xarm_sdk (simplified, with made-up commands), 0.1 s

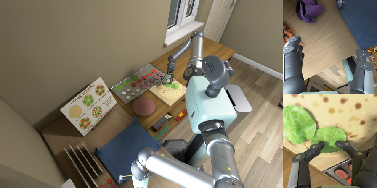R 141 -585 37, -1 0 -100, 99 14 -1, 26, tips 0 -22 144, 23 100 131, 0 21 146, -23 101 131. L 450 368 296, 0 0 -100, 0 -100 0, 126, tips 0 76 145, 23 -74 147, 0 -74 147, -23 -74 147. Base. Camera 457 542 1216, -2 -64 -77, -100 3 1
right.set_servo_cartesian([141.3, -585.5, 37.1, -179.3, 0.2, 98.0])
right.set_gripper_position(173)
right.move_thumb(0.0, -22.3, 144.3)
right.move_index(23.0, 100.4, 130.6)
right.move_middle(0.0, 21.1, 145.5)
right.move_ring(-23.0, 101.2, 130.5)
left.set_servo_cartesian([450.3, 367.7, 295.5, 180.0, 0.1, 0.0])
left.set_gripper_position(850)
left.move_thumb(0.0, 75.7, 144.9)
left.move_index(23.0, -74.1, 146.5)
left.move_middle(0.0, -74.1, 146.5)
left.move_ring(-23.0, -74.1, 146.5)
base.move(0.0, 0.0, 0.0)

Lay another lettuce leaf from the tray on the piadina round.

right.set_servo_cartesian([141.7, -585.8, 37.4, -179.6, 0.2, 99.5])
right.set_gripper_position(274)
right.move_thumb(0.0, -29.2, 144.7)
right.move_index(23.0, 101.5, 129.4)
right.move_middle(0.0, 28.5, 146.4)
right.move_ring(-23.0, 103.0, 129.6)
left.set_servo_cartesian([450.3, 367.4, 295.6, 180.0, 0.1, 0.1])
base.move(-0.1, 0.0, 0.0)
